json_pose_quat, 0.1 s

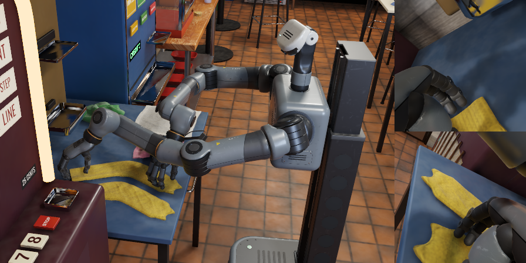R 473 179 781, 1 0 -100, 54 84 1, 45, tips 17 16 123, 26 78 125, 6 77 124, -15 78 121. L 789 163 779, 1 2 -100, -91 -41 -1, 45, tips 17 -16 123, 26 -78 125, 6 -78 124, -15 -78 121. Base. Camera 279 1497 1705, 6 -87 -48, -100 -9 3
{"right": {"position": [0.473, 0.179, 0.781], "rotation": [0.003, 0.282, 0.959, 0.002], "gripper": 0.045, "thumb": [0.017, 0.016, 0.123], "index": [0.026, 0.078, 0.125], "middle": [0.006, 0.077, 0.124], "ring": [-0.015, 0.078, 0.121]}, "left": {"position": [0.789, 0.163, 0.779], "rotation": [0.009, -0.839, 0.543, 0.001], "gripper": 0.045, "thumb": [0.017, -0.016, 0.123], "index": [0.026, -0.078, 0.125], "middle": [0.006, -0.078, 0.124], "ring": [-0.015, -0.078, 0.121]}, "base": [0.000, 0.000, 0.000]}

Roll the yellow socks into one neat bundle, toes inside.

{"right": {"index": [0.026, 0.078, 0.124], "middle": [0.006, 0.078, 0.124], "ring": [-0.016, 0.078, 0.121]}, "left": {"position": [0.788, 0.163, 0.778], "index": [0.026, -0.078, 0.124], "ring": [-0.016, -0.078, 0.121]}}
